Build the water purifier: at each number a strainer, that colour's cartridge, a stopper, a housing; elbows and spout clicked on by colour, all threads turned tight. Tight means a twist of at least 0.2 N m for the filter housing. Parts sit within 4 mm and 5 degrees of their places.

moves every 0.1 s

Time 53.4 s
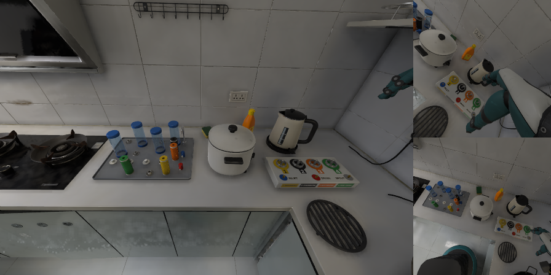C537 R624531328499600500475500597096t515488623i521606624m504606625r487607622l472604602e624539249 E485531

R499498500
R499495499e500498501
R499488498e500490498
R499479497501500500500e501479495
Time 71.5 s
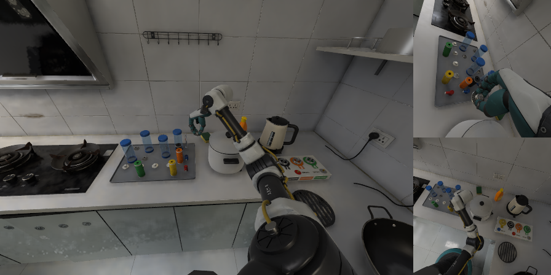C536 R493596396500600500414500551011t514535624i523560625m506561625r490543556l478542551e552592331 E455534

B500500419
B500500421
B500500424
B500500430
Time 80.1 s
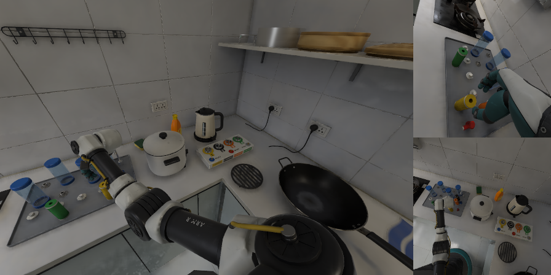C536 R389629351500600499400500509043t515518624i524576625m506576625r490541566l479539560e467595296 E455534

R500520498
hold
hold
R500498499
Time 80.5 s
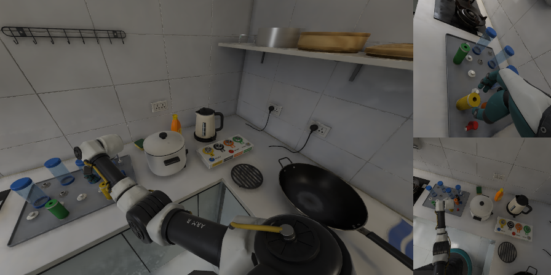C536 R389633351500600500400500509043t515518624i524576625m506576625r490541566l479539560e468596296 E455534

hold
hold
R501502499
R501507498
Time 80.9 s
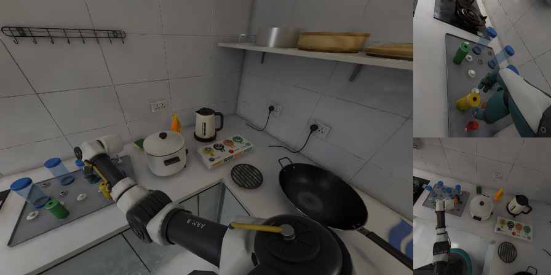C536 R389634351500600500400500509043t515518624i524576625m506576625r490541566l479539560e468596296 E455534

R501513498
R500515498
R500515498
R501514498
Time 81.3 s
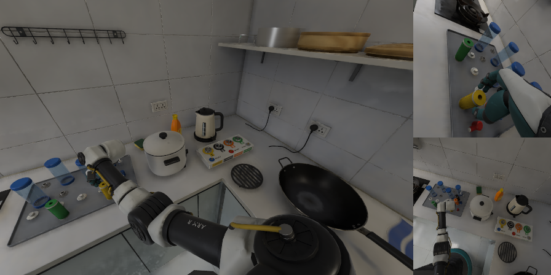C536 R389640351500600500400500509043t515518624i524576625m506576625r490541566l479539560e469598295 E455534

R501508498
hold
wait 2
Rt500504500i500495500m500495500
hold
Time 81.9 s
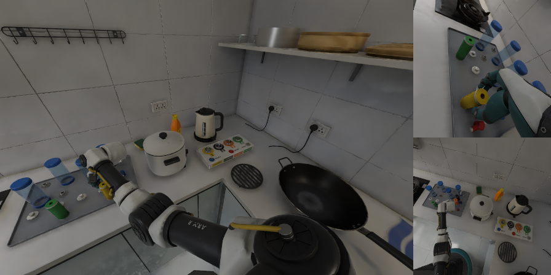C536 R389642351500600500400500509042t515518624i524575625m506575625r490541566l479539560e469598295 E455534

Rt500504500i500495500m500495500
Rt500504500i500495500m500495500
Ri500495500m500495500
Rt500503500i500495500m500495500
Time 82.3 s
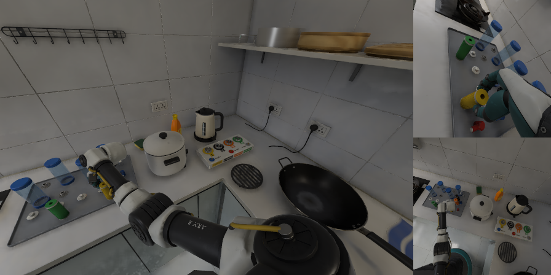C536 R389642351500600500400500509031t515523624i524569626m506568626r490541566l479539560e469598295 E455534

Rt500499500i500501500m500494500
Rt501505499i500497499m500498499
Rt501516496i499493498m500494497r500500498l500500498
Rt502524494i499489497m500492496r500500497l501500497
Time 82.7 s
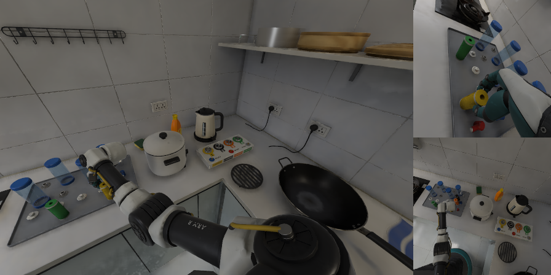C536 R389642351500600500400500509029t515523624i524567625m506566625r490541566l479539559e469598295 E455534

Rt501518496i499491498m500493497
Rt501518496i499490498m500492497r500500497l501501497
R500493499m500491497r500500497
R500485499t502519495l500500498
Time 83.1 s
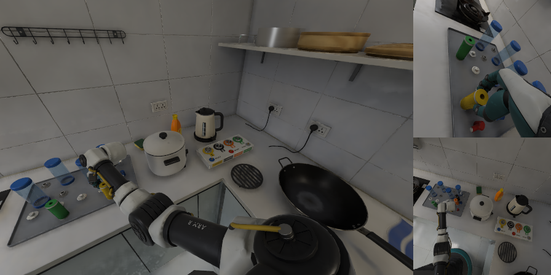C536 R389642351500600500400500509028t515524624i524567626m506566625r490540562l479540556e469598295 E455534

R500474499i498490497r500500497l500500498
R500465498t502520495i498489497m499491496l500500498
R500455498t502521494m499490496r500501497l500501498
R500445498t503524493i498487496m499489495l500501498
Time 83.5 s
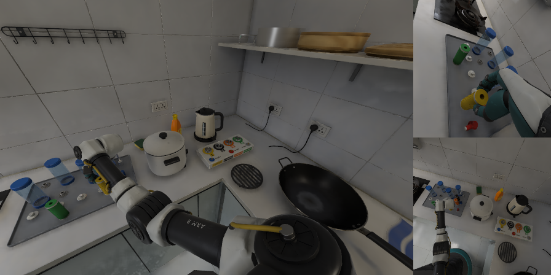C536 R389630351500600500400500509027t515524624i524567625m506566625r490540559l479540553e468596296 E455534

R500437499t503525492r500501498
R500434499r500501498
R500433499l500501499
R500434498r499501499
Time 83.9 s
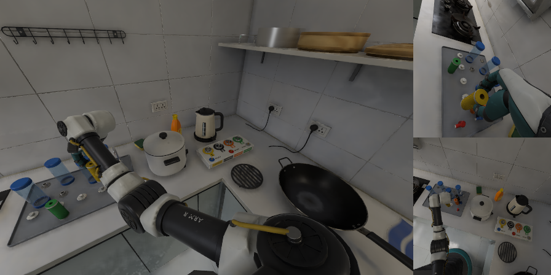C536 R389606351500600500400500509027t515525624i524567625m505565625r490542557l478541552e464587298 E455534

R503435499
R507437502
R519447510500503500500
R533462521500509500500
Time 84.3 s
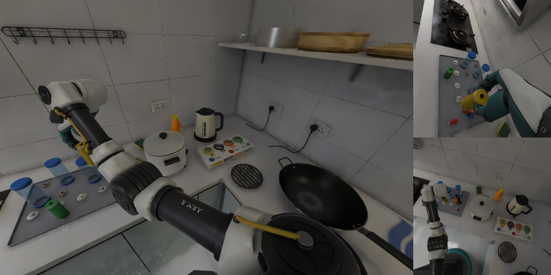C535 R392583353500600500401500510027t515525624i524567625m505565625r490542556l478541551e463574303 E455534

R546480529500513500500
R552491533500515500500
R554497533500514500500
R554498533500514500500
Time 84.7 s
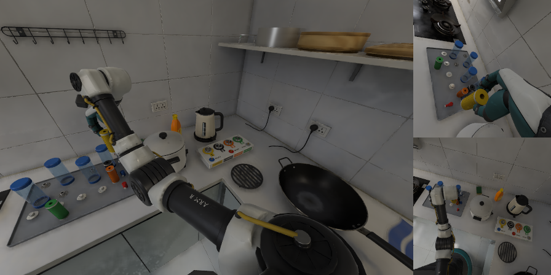C536 R410578365499600500404499528027t515525624i524567625m505565625r490542556l478541551e470579310 E455534

R554498532500513499500
R553498532500513499500
R553498533500513499500
R553498534500514500500
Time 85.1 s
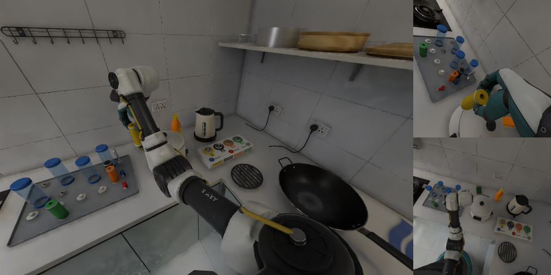C536 R431578378500600500410500544027t515525624i524567625m505565625r490542556l478541551e481584319 E455534

R553497533500514500500
R553498532500514500500
R553497532500513499500
R554498533500513499500
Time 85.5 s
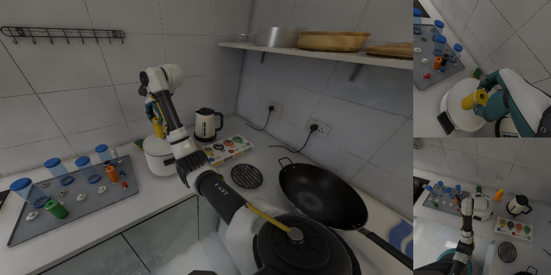C536 R451578391500600500420500560027t515525624i524567625m505565625r490542556l478541551e495586328 E455534

R553498533500513500500
R554498533501514500500
R553497533501514500500
R553497533501514500500
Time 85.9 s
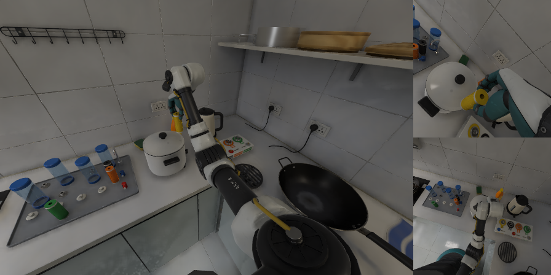C536 R471578404500600500432500573027t515525624i524567625m505565625r490542556l478541551e509584334 E455534

R553497533500514500500
R553497533500514500500
R553499533500514500500
R553502532501514500500
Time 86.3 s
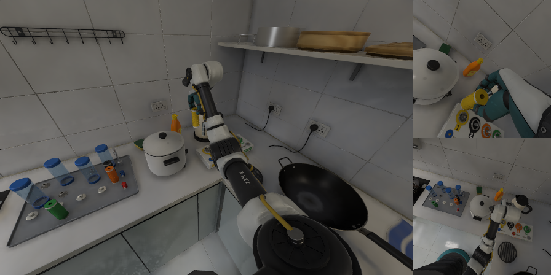C536 R491578418500600499446501584027t515525624i524567625m505565625r490542556l478541551e520579338 E455534

R547513528501512499500
R536530521501509499500
R521547512501505499500
R509557505
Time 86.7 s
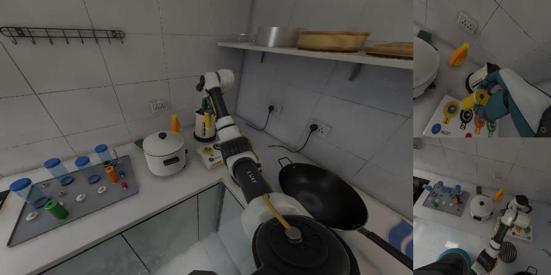C536 R506589427500600500458501591027t515525624i524567625m505565625r490542556l478541551e529581338 E455534

R502561500t502524493i498486496m500490497r500501499
R500562498
R500555497
R500545498
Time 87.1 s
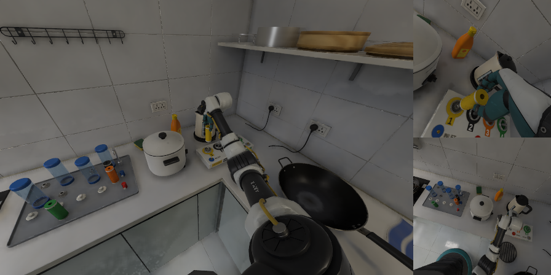C536 R507613427501600500458500591027t515525624i524567625m506566625r490543556l478542551e536593333 E455534

R499528498
R499513498
hold
hold
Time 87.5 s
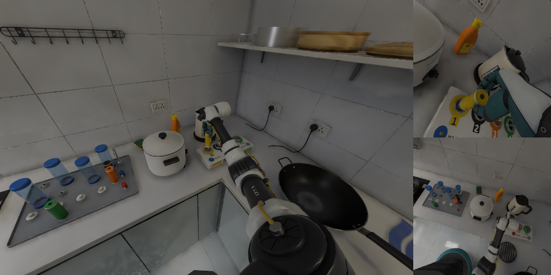C536 R507621427500600500458500591027t515525624i524567625m506566626r490543556l478542551e537596331 E455534

hold
R502501498499500502500
R503504498499500503500
R503508498
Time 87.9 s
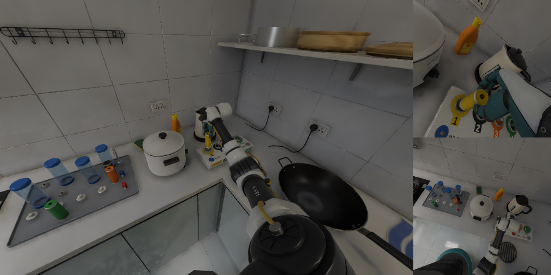C536 R507622427498600499458500591027t515525624i524567625m506566626r490543556l478542551e538596331 E455534

R501509498
R499510498
R499510498
hold
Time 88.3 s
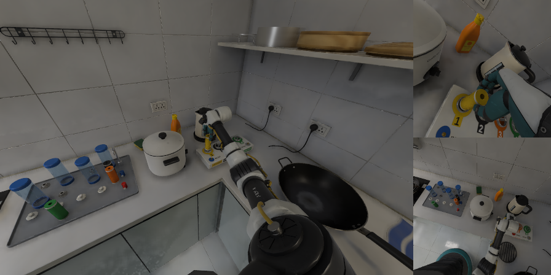C536 R507627427498600499458500591027t515525624i524567625m506566626r490543556l478542551e538598331 E455534

R500501498
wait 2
R500498498t501513497i499493498m500495498
R500497498t501500500i500499500m500499500
R500496498t500498500i500502500m500502500
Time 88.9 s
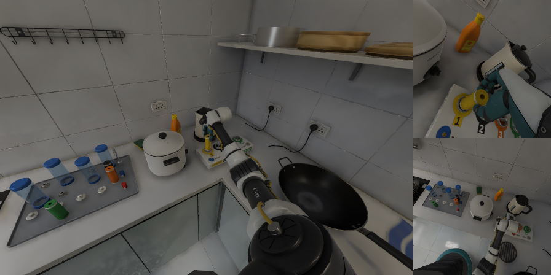C536 R507627427498600499458500591029t515523624i524568626m506566626r490543556l478542551e538598330 E455534

R500494498t500496500i500504500m500504500
R500486498t500497500i500505500m500505500
R500476498i500503500
R500464499t500499500m500503500r500499502l500499502
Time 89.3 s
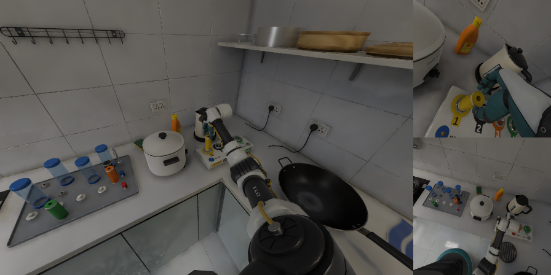C536 R507621427498600499458500591037t515520624i524572626m506571626r490543556l478541551e538597331 E455534

R500456498t500501500r501497503l501498503
R500450498r500498506l501498505
R501449498m501501500r500499504
R501455498r500500503
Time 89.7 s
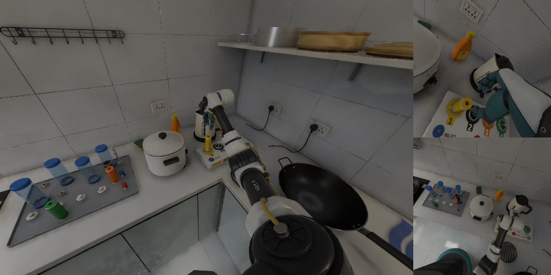C536 R507604427498600499458499591037t515521624i524572626m506573626r490541561l479539556e536590335 E455534

R500464498r500500502l500500502
R500479498r500500502
Rr500500502l500500502
Rr500500502
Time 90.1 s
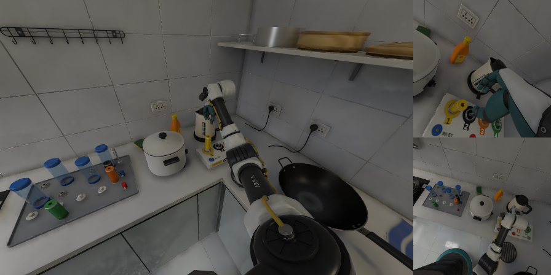C536 R507597427498600499458500591037t515521624i524572626m507573626r490540564l478539558e533585337 E455534

Rr500500502l500500502
R500498498r500500502
Rl501500501 B501502503
B504507513
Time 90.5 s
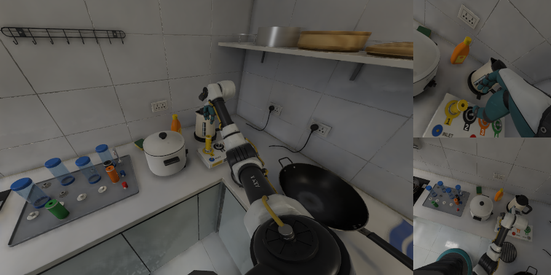C536 R507597427498600499458500591037t515521624i524572626m507573626r490540566l479539559e533585337 E455534

B508516527
R496497498500500500500 B513524542
B516532554
R495498498 B519538564
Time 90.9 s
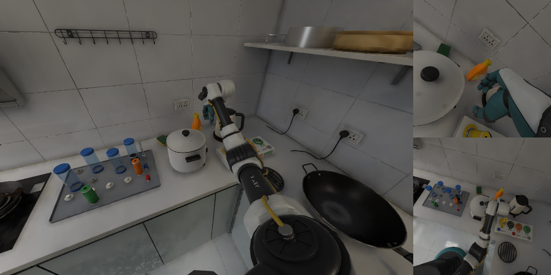C536 R506597427497600499458500591037t515521624i524572626m507573626r490540566l479539560e537585336 E455534

B521542572
B522544576
B521545577
B520544574
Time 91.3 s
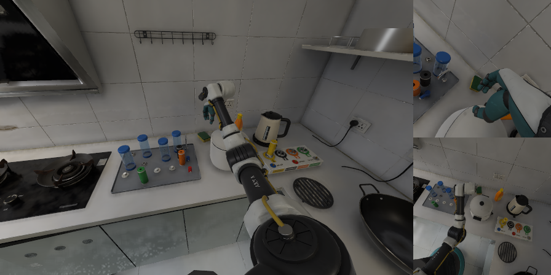C536 R507597427498600499458500591037t515521624i524572626m507573626r490540566l479539560e539585336 E455534

B519540568
B517535560
B514528549
B511520536
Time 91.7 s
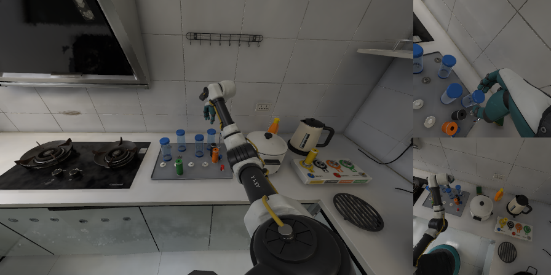C536 R508597427498600499458500591037t515521624i524572626m507573626r490540566l479539560e538585337 E455534

B507511521
hold
hold
hold
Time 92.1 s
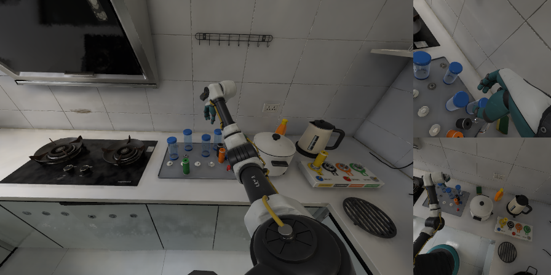C536 R508597427497600499458500591037t515521624i524572626m507573626r490540566l479539560e534585337 E455534

hold
hold
hold
hold
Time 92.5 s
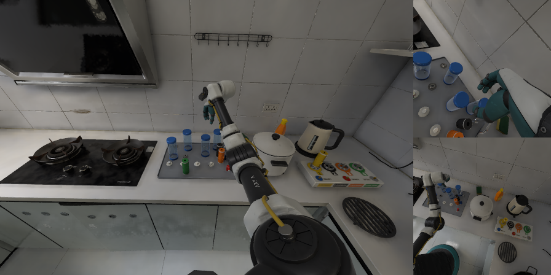C536 R507597427498600499458500591037t515521624i524572626m507573626r490540566l479539560e534585337 E455534

hold
hold
R493508494500504500500t500505500i500494500m500494500
R484520489500508500500
